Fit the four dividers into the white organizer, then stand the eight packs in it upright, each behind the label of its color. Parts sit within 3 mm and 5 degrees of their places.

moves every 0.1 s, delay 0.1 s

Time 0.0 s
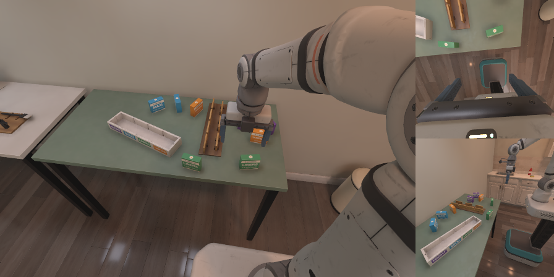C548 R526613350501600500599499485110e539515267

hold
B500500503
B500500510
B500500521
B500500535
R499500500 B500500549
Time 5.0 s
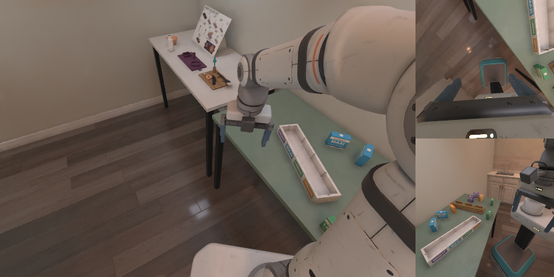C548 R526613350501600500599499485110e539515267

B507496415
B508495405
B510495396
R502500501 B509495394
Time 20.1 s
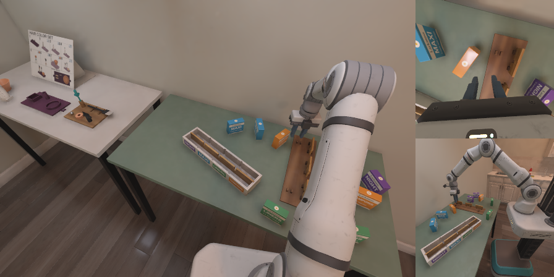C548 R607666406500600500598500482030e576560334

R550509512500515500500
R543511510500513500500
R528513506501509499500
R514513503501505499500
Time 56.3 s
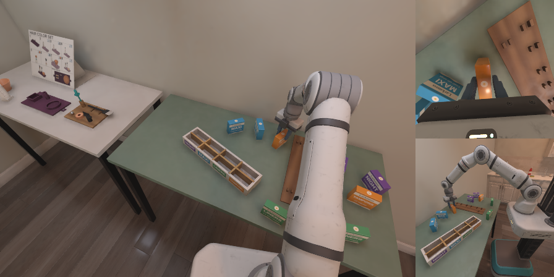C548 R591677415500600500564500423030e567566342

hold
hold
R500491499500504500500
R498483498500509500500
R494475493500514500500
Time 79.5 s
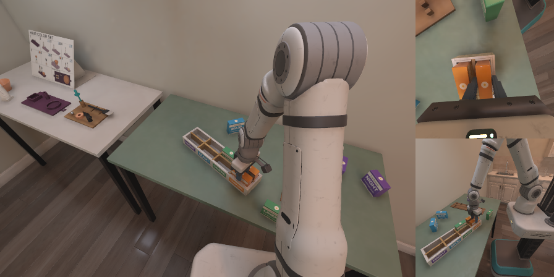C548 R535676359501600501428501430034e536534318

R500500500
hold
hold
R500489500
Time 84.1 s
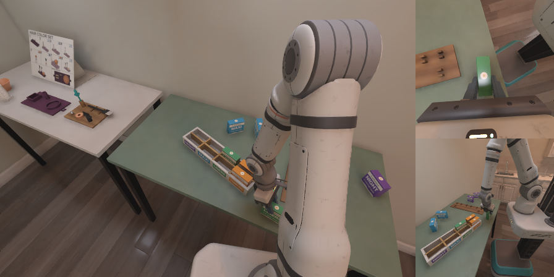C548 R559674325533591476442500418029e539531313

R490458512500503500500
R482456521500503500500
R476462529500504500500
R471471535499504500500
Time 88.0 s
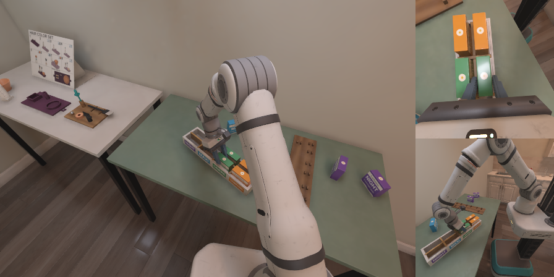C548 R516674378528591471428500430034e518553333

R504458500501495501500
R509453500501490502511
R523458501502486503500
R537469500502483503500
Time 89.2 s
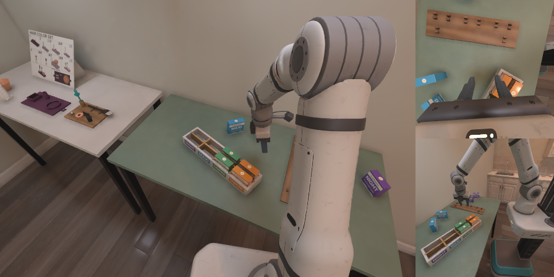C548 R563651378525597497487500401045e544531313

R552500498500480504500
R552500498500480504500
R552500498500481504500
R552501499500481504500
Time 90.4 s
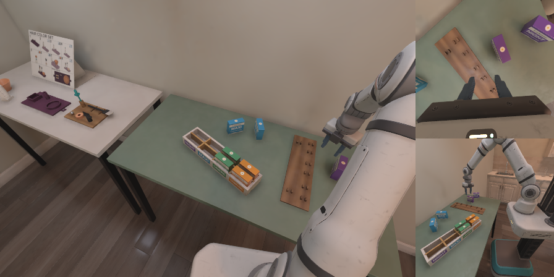C548 R627656374505600505565500424045e580540313

R545520497497481502500
R538525497497483502500
R524525498498487501500
R512520499499491501500
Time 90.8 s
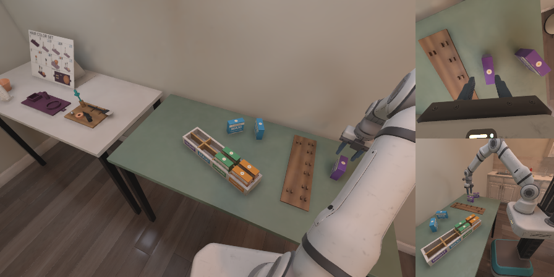C548 R642665373500600501581500442045e592552316

R503510499499495500500
R500503499
hold
hold
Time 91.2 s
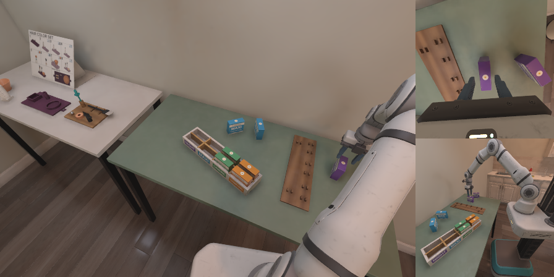C548 R643668372500600500584500445045e594554318

hold
R499502498
R499505496501500500500
R500509497
R500511498
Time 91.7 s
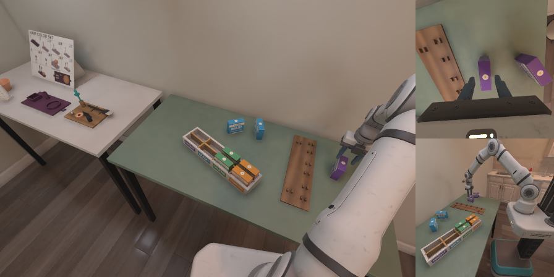C548 R643669372500600501584500445045e594554317

R500515500
R500516500500500500490
R500513500
R500508500
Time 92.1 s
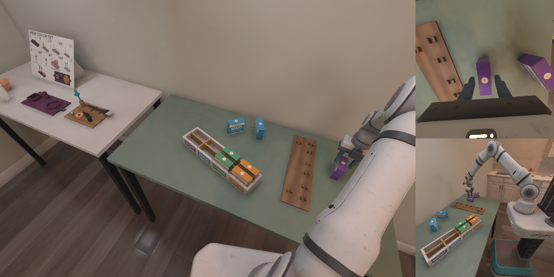C548 R643675372500600501584500445045e595557319

R500504499
R500502500
hold
R500500500500500499493
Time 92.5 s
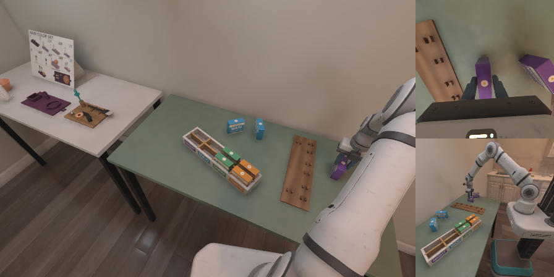C548 R643677372500600501584500445035e596558319

hold
R500499500500500500497
hold
hold
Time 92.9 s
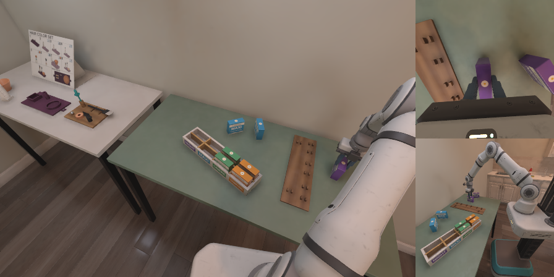C548 R643677372501600501584500445029e596557319

hold
R496487501500497500500
R491474503500494500500
R476465507500490500500
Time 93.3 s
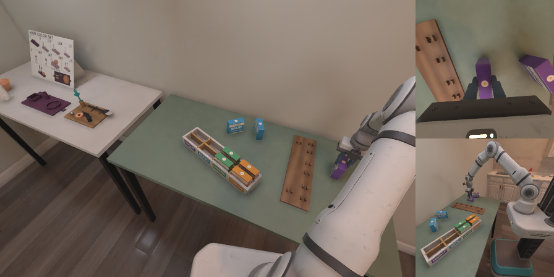C548 R641672372501600501586500449029e593554318

R462465511500488500500
R452470514500487500500
R447477515500486500500
R445483516500486500500
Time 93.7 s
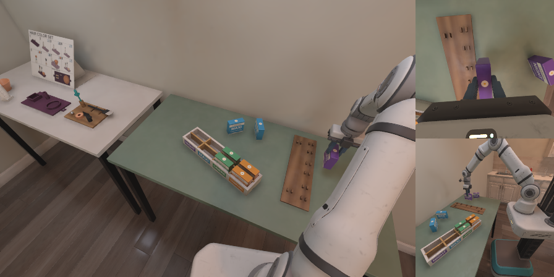C548 R623660378501600501594500465029e581544317

R444486517500486500500
R444489517500487501500
R444491517500487501500
R444493517499487501500
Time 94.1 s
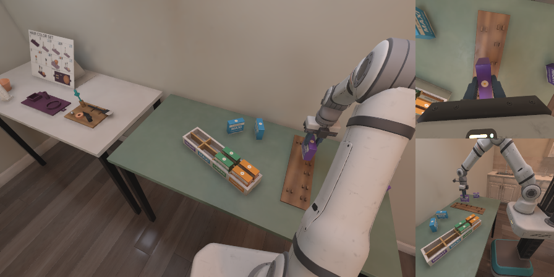C548 R600655385500600501599500484029e569539318

R443493517500486500500
R443494517500486500500
R443495517500486500500
R443497518500487501500
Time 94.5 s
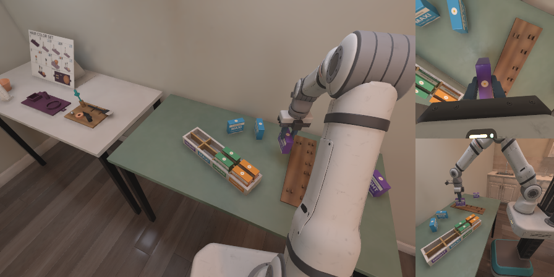C548 R577653392501600501600499504029e557538321

R443498518500487501500
R443498517500486500500
R443498516500486500500
R443498517500487501500
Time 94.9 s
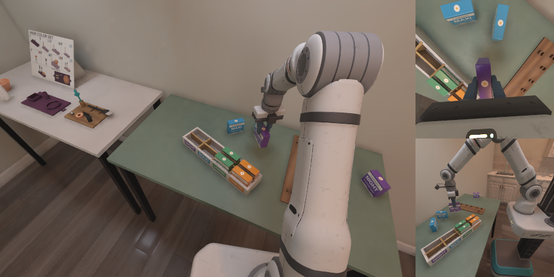C548 R553652400501600500597499524029e546540324

R443499517500487501500
R443500517500486500500
R443501517500486500500
R443501517501486501500
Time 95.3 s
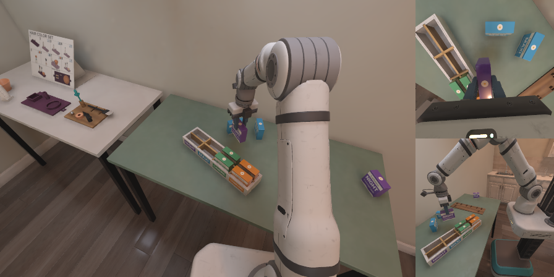C548 R529652407501600500591499542029e535544329

R444502517501487501500
R443505517500487500500
R444508517500486500500
R447513517500487501500
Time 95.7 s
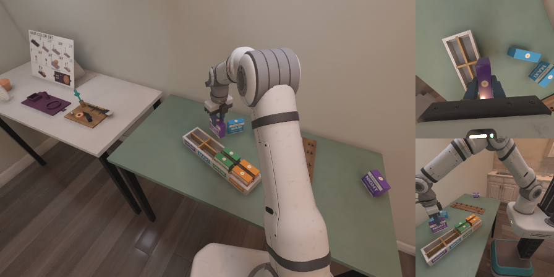C548 R506654415501600500581499559029e523552334

R453517514500488501500
R468520509501491500500
R485519505501494500500
R496512501
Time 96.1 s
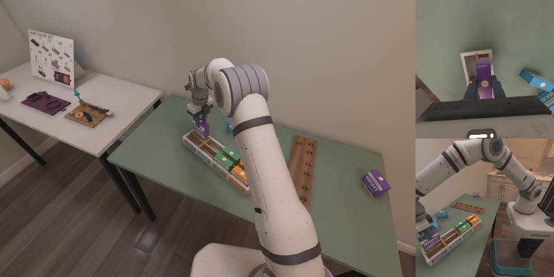C548 R492662419501600501572499569029e516562339

R500504500
hold
hold
hold
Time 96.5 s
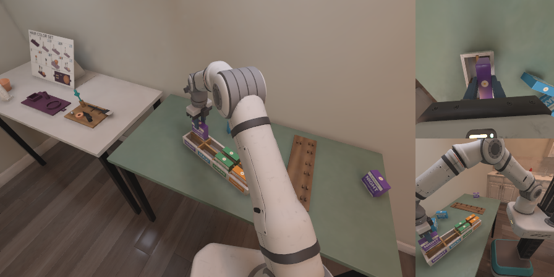C548 R491663419500600501572499570029e515562339

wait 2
R501501502
R502504503
R502505502
R501506501
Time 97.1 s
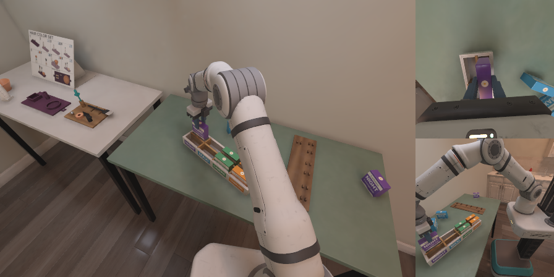C548 R492664420500600501572499570029e515563340

R501512500
R500519500
R500522500
R500520499
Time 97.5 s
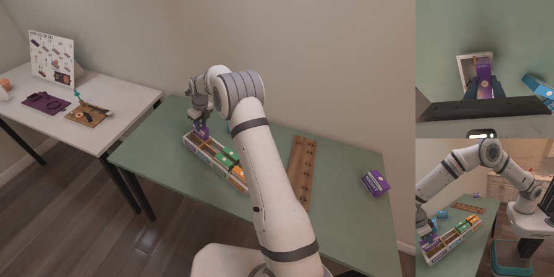C548 R492670420500600501572499570029e515567342

R500514499
R500509499500500500505
R500504500
hold
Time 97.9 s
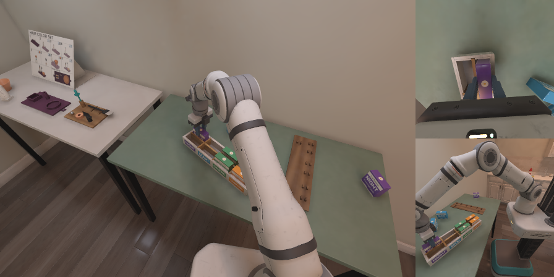C548 R492675420500600501572499570029e515569343

hold
hold
hold
hold
R500487500
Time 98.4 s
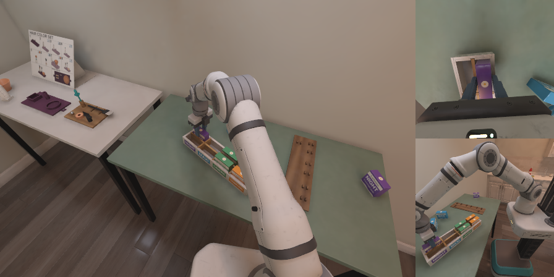C548 R492676420500600501572499570034e515569343

R500474500
R503469501500501500500
R508475501500503500511
R524484505500508500500
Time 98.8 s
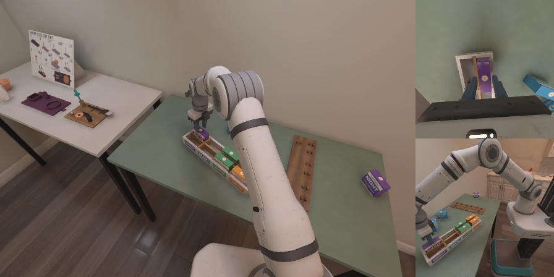C548 R493666420500600501572499569034e516564341

R541492507499512500500
R554497508499516500500
R558499509500517500500
R559499509500517500500
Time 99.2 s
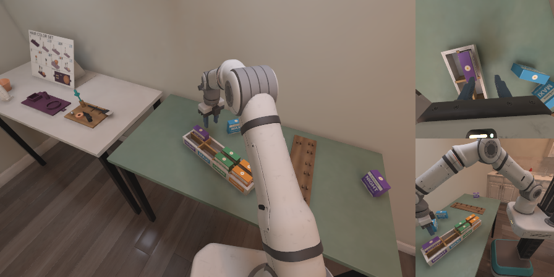C548 R510663423500600500584500554045e526562342

R559499510500517500500
R559500510500518500500
R558501510500518499500
R558502509500517499500
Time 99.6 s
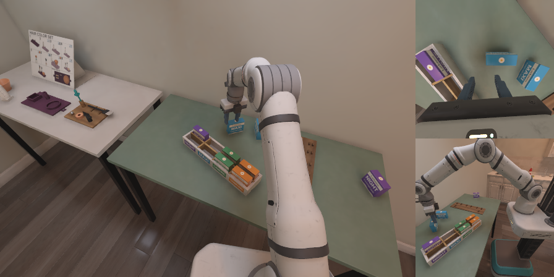C548 R535663427500600500595500532045e539563344

R558503510500517500500
R556505510500517500500
R552507508500516500500
R539510506500512499500
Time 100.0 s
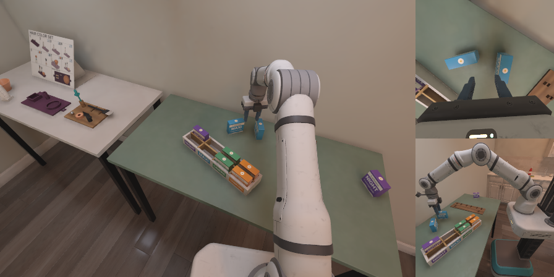C548 R558665431500600500600500508045e551569346

R524511504500508499500
R510507502500504500500
R503502500500502500500
hold
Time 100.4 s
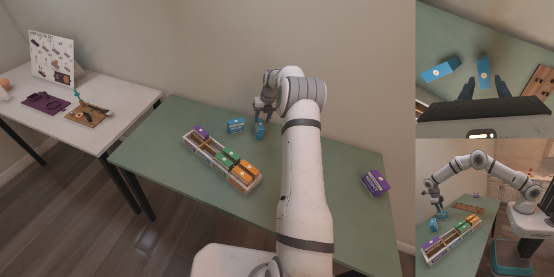C548 R568668432500600500600500497045e554572348

hold
hold
hold
R499507501501499500500
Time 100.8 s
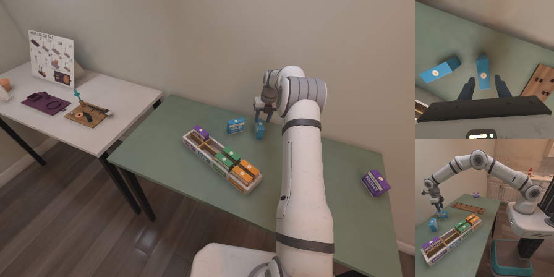C548 R568668432500600500600500497045e554572348

R498514502
R498518501500499500500
R498517500500499500490
R499513500
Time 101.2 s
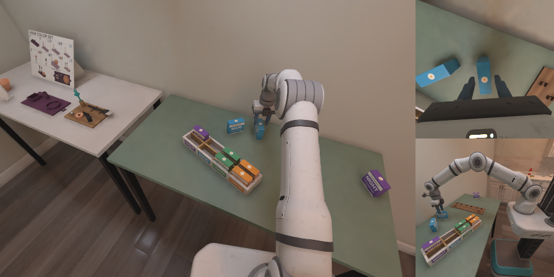C548 R567674432500600500600500498045e554576349

R500508500
R500504500
hold
hold
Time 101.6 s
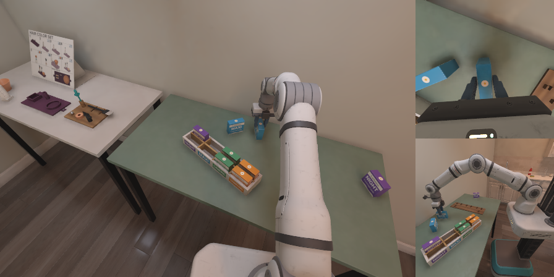C548 R567677432500600501600500499035e554577350

R500499500500500500493
hold
hold
R500500499500500500497
hold
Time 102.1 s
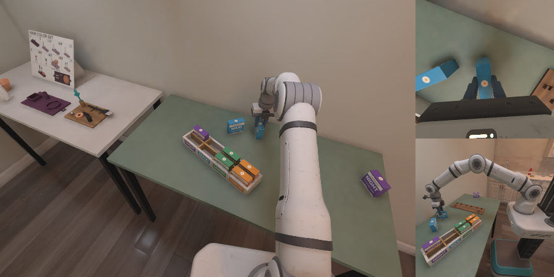C548 R567677432500600501600500499029e554577350

hold
hold
R500488500
R499474500500499500500
R494460497500494500500
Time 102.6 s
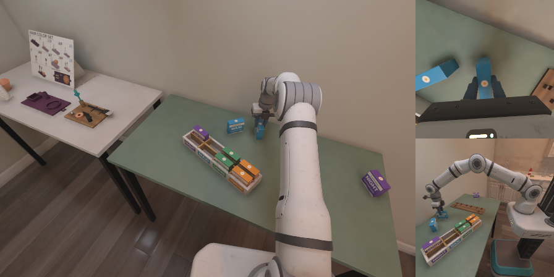C548 R567674432500600501600500499029e554574348

R487454493500488500500
R476456487500484500500
R465464481500484500500
R457474477500484500500
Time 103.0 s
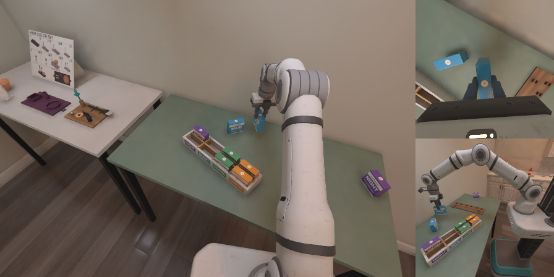C548 R560657429500600501599500516029e548561342

R454481476500484500500
R453487475499484500500
R453491474499484500500
R452495474500484500500
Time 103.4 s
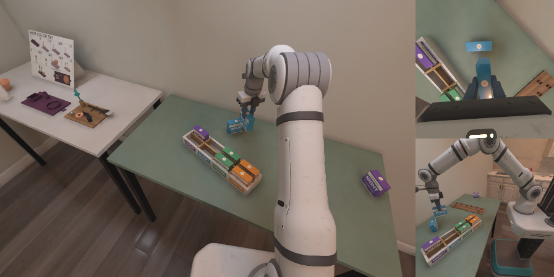C548 R541649419500600500592499538029e539549334

R452497474500484500500
R451500475500484500500
R453502475499484500500
R459506478499486500500
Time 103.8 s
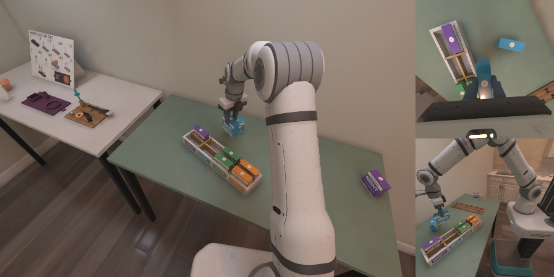C548 R520649409501600501581499558029e529544328

R468510483500489500500
R482520490500493500500
R493527496
R499528499
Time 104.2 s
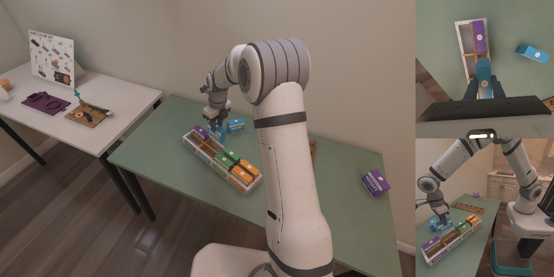C548 R509655403501600500572499569029e525545328

R500522500
R500512499
hold
hold
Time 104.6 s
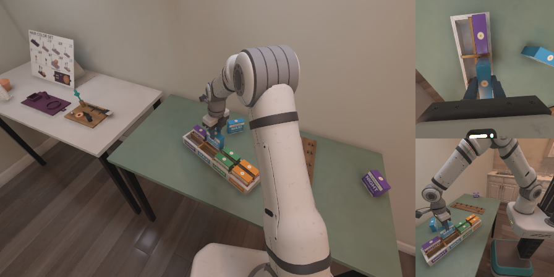C548 R509663402501600500572499569029e524547330

hold
hold
R501503500
R500508499501499501500
R500516499
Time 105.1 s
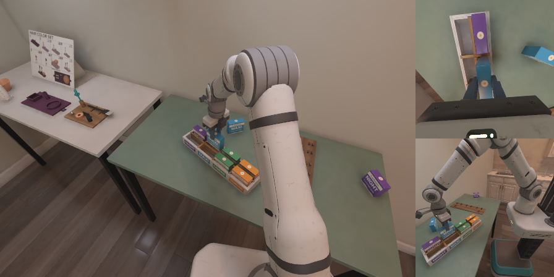C548 R509664402500600501572499570029e524548331

R500521500
R500523500
R500521500
R500514499
